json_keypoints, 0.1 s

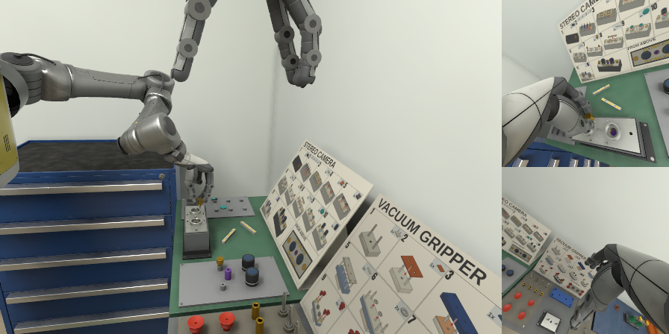R 569 -336 498, 0 0 -100, 100 0 0, 104, tips 9 -10 133, 25 112 135, 7 113 135, -11 113 131. L 538 161 128, 0 -1 -100, -85 -53 0, 8, tips 16 -37 135, 26 -63 136, 7 -61 135, -12 -47 60. Base. Camera 516 -672 509, 19 93 -32, 98 -19 4
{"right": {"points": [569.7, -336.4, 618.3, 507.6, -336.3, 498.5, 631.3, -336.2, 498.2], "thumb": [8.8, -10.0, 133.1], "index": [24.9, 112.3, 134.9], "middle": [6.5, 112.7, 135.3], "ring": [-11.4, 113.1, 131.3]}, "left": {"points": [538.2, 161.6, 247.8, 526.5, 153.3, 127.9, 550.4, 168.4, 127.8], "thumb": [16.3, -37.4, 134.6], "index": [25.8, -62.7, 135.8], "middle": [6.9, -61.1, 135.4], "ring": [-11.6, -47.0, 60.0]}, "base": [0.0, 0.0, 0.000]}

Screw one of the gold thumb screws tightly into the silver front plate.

{"right": {"points": [569.7, -335.7, 618.6, 507.4, -335.8, 498.8, 631.1, -335.7, 498.4]}, "left": {"points": [529.0, 206.4, 244.2, 521.5, 200.7, 124.1, 537.3, 213.0, 124.2], "thumb": [16.3, -58.4, 126.7], "index": [23.0, -49.7, 130.8], "middle": [6.3, -52.9, 132.0], "ring": [-11.6, -47.1, 60.0]}}
